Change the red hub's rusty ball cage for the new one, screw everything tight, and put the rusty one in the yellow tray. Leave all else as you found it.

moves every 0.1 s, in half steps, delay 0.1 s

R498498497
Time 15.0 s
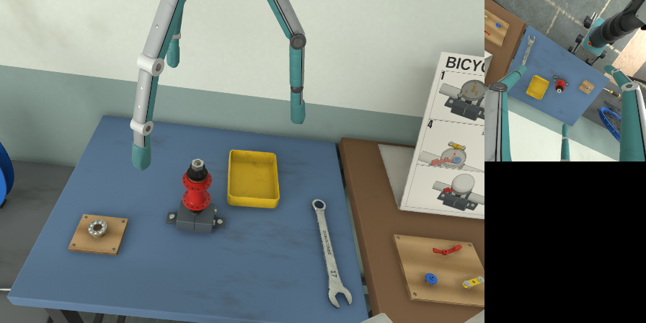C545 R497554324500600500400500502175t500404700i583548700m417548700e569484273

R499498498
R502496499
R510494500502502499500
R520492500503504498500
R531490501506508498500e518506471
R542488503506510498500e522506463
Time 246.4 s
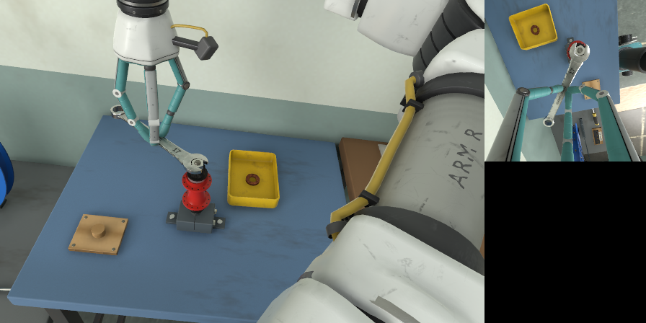C545 R476594356500600500429500430008t500488700i506508701m500509699e556528320

R482496503
R478496507
R472494509
R466488511
R472470509
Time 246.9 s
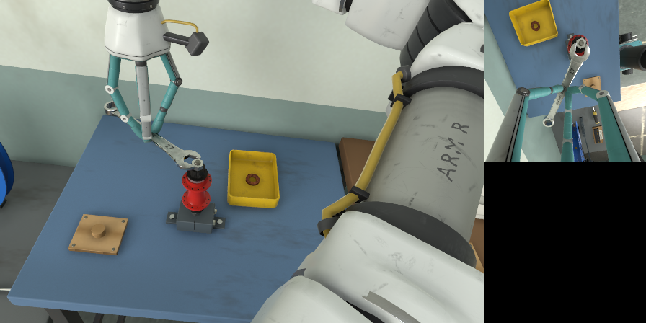C545 R472594357500600500429500430008t500488700i506508701m500509699e553527322

R485446504
R525444490502506499500
R567460476502510499500
R603482463500520500500
R619494458500528500500
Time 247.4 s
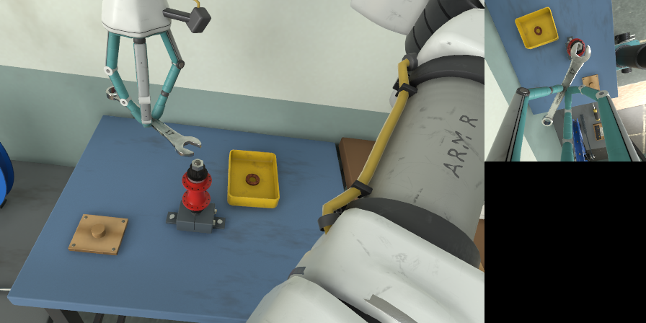C545 R475586357501600501426501433007t500488700i506508701m499508700e553524321

R624496458500532500500e603512418
R621498457500534500500e598514411
R618502457500536500500e593520408
R617512458499536498500e584528410
R615526459499536498500e579536406
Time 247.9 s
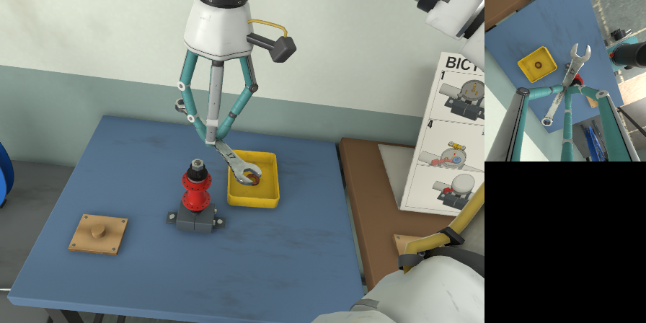C545 R501586348500600501413500451007t500488700i506508701m499508700e574527304

R612538462499536498500e572540404
R609552461499536498500e567542403
R603562463500536500500
R600568463500536500500
R599570464500536500500
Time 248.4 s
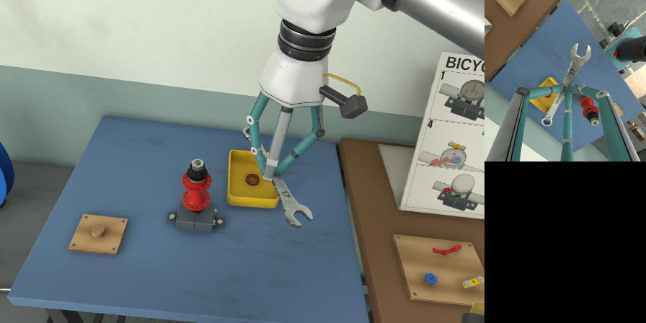C545 R522595342500600500404500473007t500488700i506508701m499508700e589534284

R599570464499536498500
R599570464499536498500
R594574465499532498500
R591580468500528500500
R570584476502520499500
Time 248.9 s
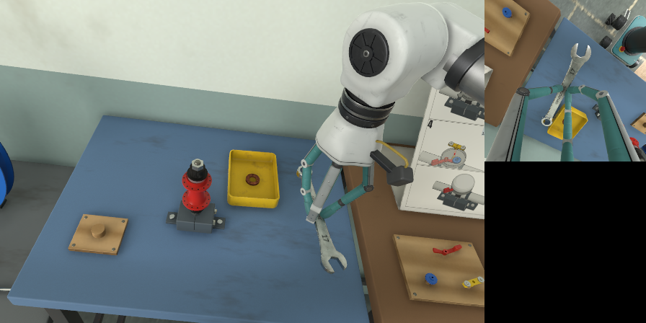C545 R545612334500600500400500500007t500488700i506507701m499508700e597543264

R545586483
R520576490
R506562495
R500542497
R499526498
